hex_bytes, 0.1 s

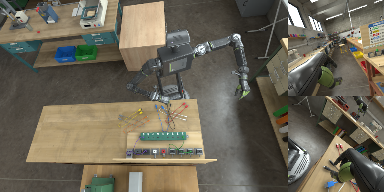R 7 1415 619, 3 100 3, 100 -3 -2, 9, tips 15 29 124, 15 64 125, 6 43 74, -10 40 66, -22 39 60. L 606 1263 563, -32 79 -53, -23 48 85, 20, tips 14 -22 125, 15 -72 125, 6 -43 74, -10 -40 66, -22 -39 60. Base. Camera 1492, -13 89 44, 99 15 0

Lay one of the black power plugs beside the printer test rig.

80C80B84E8117E87CDE62800800800800800800800800800800800800800800800800800800800800800C9F800800800800800800800800800800800800800800800800800800
